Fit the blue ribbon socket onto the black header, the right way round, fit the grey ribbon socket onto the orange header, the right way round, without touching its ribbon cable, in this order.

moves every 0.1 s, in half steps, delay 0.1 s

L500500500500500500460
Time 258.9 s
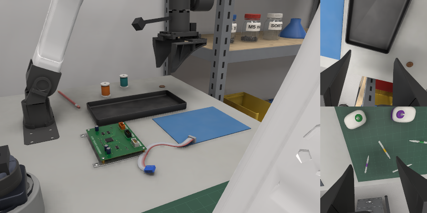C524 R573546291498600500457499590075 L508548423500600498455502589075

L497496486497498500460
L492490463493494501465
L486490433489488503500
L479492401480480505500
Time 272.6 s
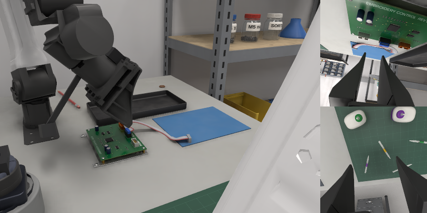C524 R573546291498600500457499590075 L493556364561572533454498589027

L646508496479558568500
L633526491475562563500
L609538489475558555500
L574546487479550542500
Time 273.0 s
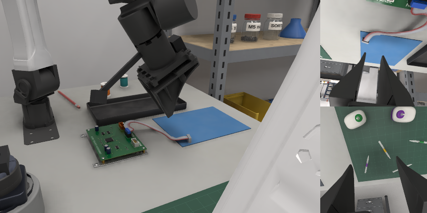C524 R573546291498600500457499590075 L516556366544587520468495594027

L543548489484540532500
L510548493490528524500
L489546497493520518500
L484536501496512513500
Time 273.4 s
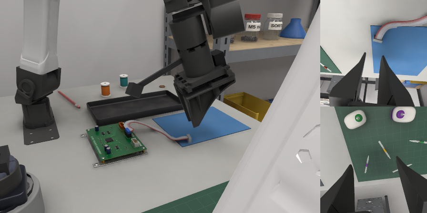C524 R573546291498600500457499590075 L523563366534594507483498599027

L486526503
hold
hold
hold
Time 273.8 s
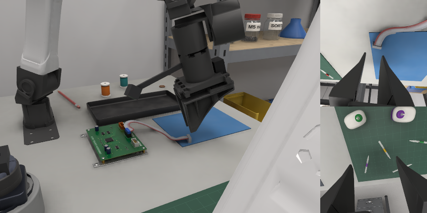C524 R573546291498600500457499590075 L522564366531595506486499599027

hold
L497516508501502501500
L498516513504502499500
L494528514507502502500
L493540515507500504500
L496540513507500507500
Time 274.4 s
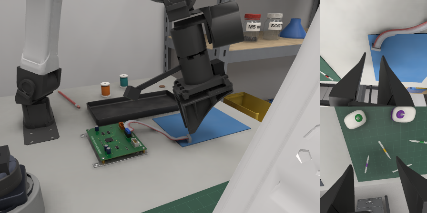C524 R573546291498600500457499590075 L521565366531595506487498599027

L500540514
L501536513
hold
hold
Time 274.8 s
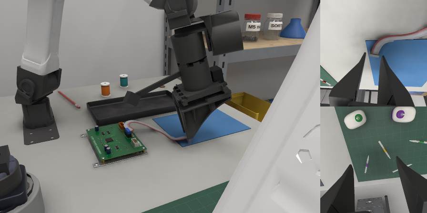C524 R573546291498600500457499590075 L521569366529596507487497599027

hold
hold
L498518513
L498518513506500503473
L498520513
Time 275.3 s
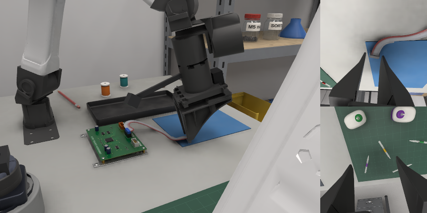C524 R573546291498600500457499590075 L521569366529595507487497599016

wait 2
L498514513
L503488509503500497500
L505464509503500494500
L493456518501494496500
L477454531501484499500
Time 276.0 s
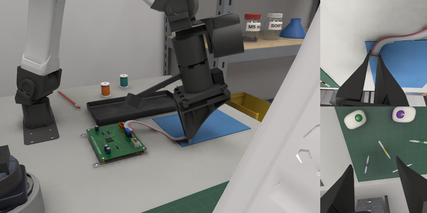C524 R573546291498600500457499590075 L521569366529595507487496599016

L467444552503474497500
L455438574503462497500
L433444592504450499500
L406456604504438501500
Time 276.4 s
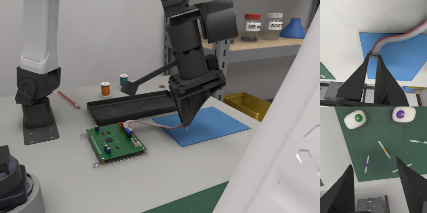C524 R573546291498600500457499590075 L518561373531595510476498597016

L384468601504430504500
L368476588504426504500
L359486558504428504500
L354494527504434504500
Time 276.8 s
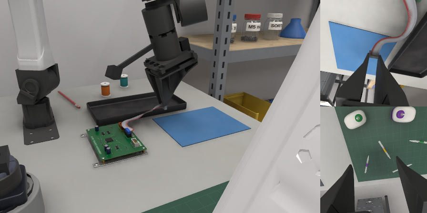C524 R573546291498600500457499590075 L503557386527595519449497586016

L360502499504450504500
L374510482503466506500
L406514463500496503500
L436518451497522503500
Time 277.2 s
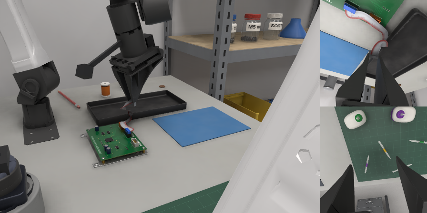C524 R573546291498600500457499590075 L486557384523595523435497576016

L467522454499540504500
L488526459499550504500
L502524468499550504500
L510522476499544504500
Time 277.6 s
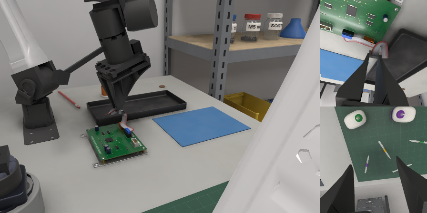C524 R573546291498600500457499590075 L482559378525595518449497586016

L510518482500534503500
hold
L502510490499516501500
hold
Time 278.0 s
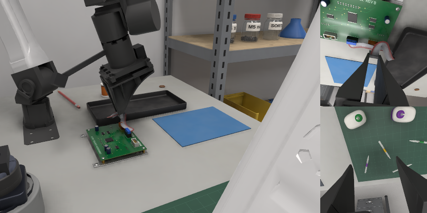C524 R573546291498600500457499590075 L484560377527595516460496591016

hold
L497510494
L499506496497504503500
L501484501496496499500
L505458509494488497500
L504428518493480496500
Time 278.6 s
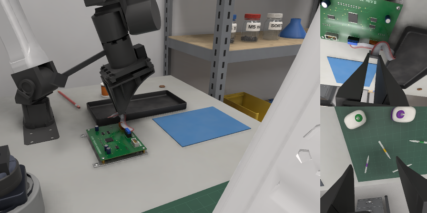C524 R573546291498600500457499590075 L484560377527595515460496592016

L502398528493472496500
L497374534493464496500
L478368535493460498500
L453388532496452504500
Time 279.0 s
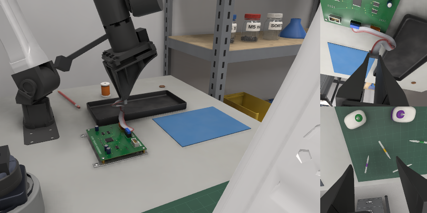C524 R573546291498600500457499590075 L487548381529594517450500587016

L427418523500446508500
L399470508501438513500
L386516494503434517500
L401554481504444513500
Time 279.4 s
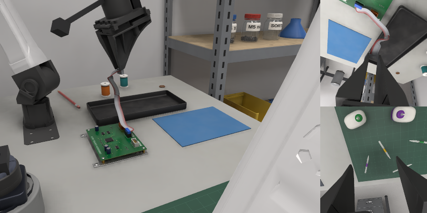C524 R573546291498600500457499590075 L481536383525595520433502575016

L430584470503462509500
L478602468501492510500
L525606468499522504500
L564598474496544499500
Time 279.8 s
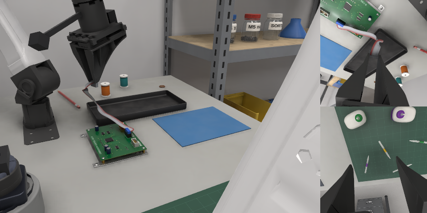C524 R573546291498600500457499590075 L469547379514596524424495565016

L585588479494560494500
L587570483493568493500
L579550487492568491500
L565536493495558491500
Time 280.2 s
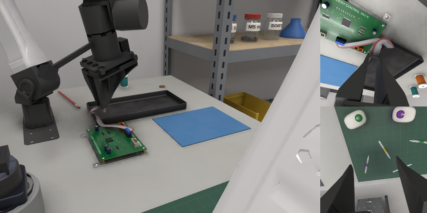C524 R573546291498600500457499590075 L477558377517597520439494579016

L545526495496548493500
L527518496496536496500
hold
L506512500
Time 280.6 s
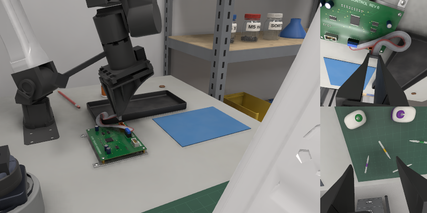C524 R573546291498600500457499590075 L484561376524596514457498590016

hold
hold
hold
L499512501500500497500
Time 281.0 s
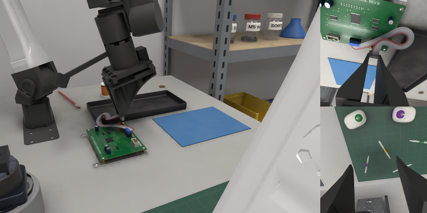C524 R573546291498600500457499590075 L485561376526596513460498592016

L499514501503498492500
L500518503504498490500
L500518503504498487500
hold
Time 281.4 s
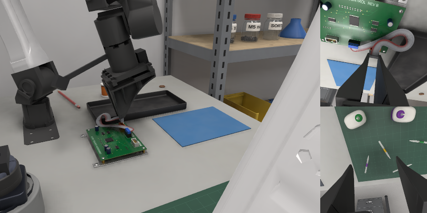C524 R573546291498600500457499590075 L484563376526596513460498592016

hold
hold
hold
L504502501503498494500
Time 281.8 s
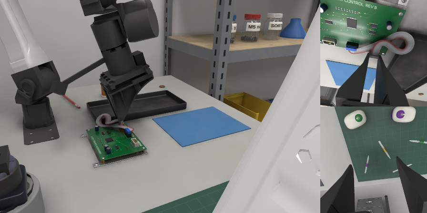C524 R573546291498600500457499590075 L484564376529595514460499592016

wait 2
L500506506501494499500
L500508508500490503500
L498510510501490504500
L498512510
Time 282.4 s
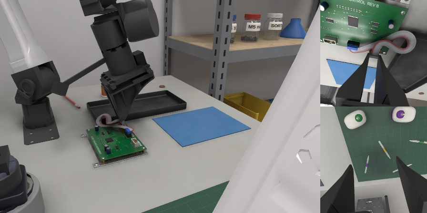C524 R573546291498600500457499590075 L485564377529595514459499591016

hold
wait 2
L501508504504496501500
L500510503507498502500
L499512501510496502500
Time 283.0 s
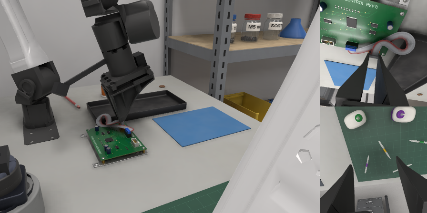C524 R573546291498600500457499590075 L484564377528595515458498591016

hold
L500510503
hold
hold
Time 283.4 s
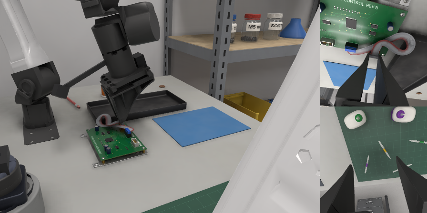C524 R573546291498600500457499590075 L484565377528594517458496591016

L491514503504498507500
L483518503503500511500
L483520503
hold
hold
L476524504503500514500
L472528505503500517500
L470528507
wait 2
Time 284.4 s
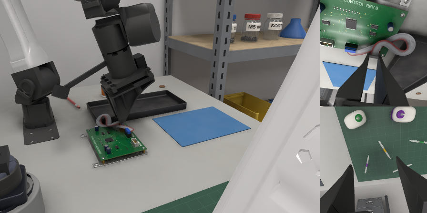C524 R573546291498600500457499590075 L484565377527595517458496591016

L484514504501500507500
L496502501500500503510
L500500500500500500504
L500500500
L507500502499498499500
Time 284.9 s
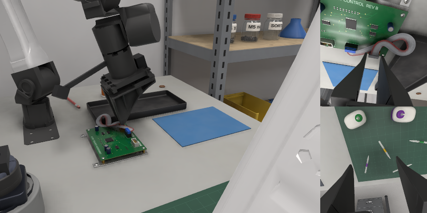C524 R573546291498600500457499590075 L484565377527595517458496590020

L513500504499496496500
L515498505497496494500
L518498505
L517498503497496494500
hold
